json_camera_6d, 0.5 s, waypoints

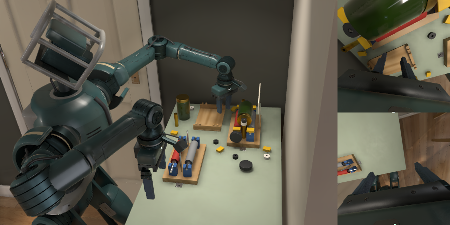R -33 179 1014, 9 85 53, -23 53 -81, 110. L 236 -18 1621, 4 81 58, -79 38 -48, 39. Base. Camera 957, -9 -84 -53
{"right": {"position": [-0.033, 0.179, 1.014], "rotation": [0.968, 0.051, -0.246, -0.235, 0.531, -0.814], "gripper": 0.110}, "left": {"position": [0.236, -0.018, 1.621], "rotation": [0.606, 0.441, -0.662, -0.794, 0.377, -0.477], "gripper": 0.039}, "base": [0.000, 0.000, 0.000]}

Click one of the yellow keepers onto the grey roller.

{"right": {"position": [-0.033, 0.178, 1.014], "rotation": [0.968, 0.050, -0.246, -0.234, 0.531, -0.815], "gripper": 0.110}, "left": {"position": [0.300, -0.042, 1.721], "rotation": [0.840, 0.308, -0.446, -0.542, 0.488, -0.684], "gripper": 0.039}, "base": [0.000, 0.000, 0.000]}
